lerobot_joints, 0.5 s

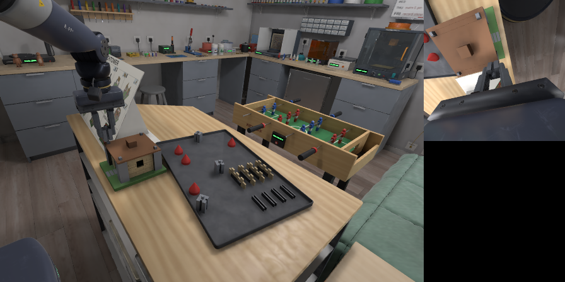R joints -49 33 83 0 64 -41, 364 347 123, 0 0 -100, -100 1 0, 23. Torso joints 444. Base. Camera 238 -267 429, 56 66 -50, 78 -62 6
{"j1.pos": -48.7, "j2.pos": 32.8, "j3.pos": 83.2, "j4.pos": 0.1, "j5.pos": 64.1, "j6.pos": -41.0, "grip.pos": 21, "t1.pos": 443.7, "forward.pos": 0.0, "left.pos": 0.0, "turn_left.pos": 0.0}

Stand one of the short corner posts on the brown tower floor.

{"j1.pos": -48.7, "j2.pos": 33.5, "j3.pos": 83.8, "j4.pos": 0.1, "j5.pos": 62.8, "j6.pos": -41.6, "grip.pos": 13, "t1.pos": 443.7, "forward.pos": 0.0, "left.pos": 0.0, "turn_left.pos": 0.0}
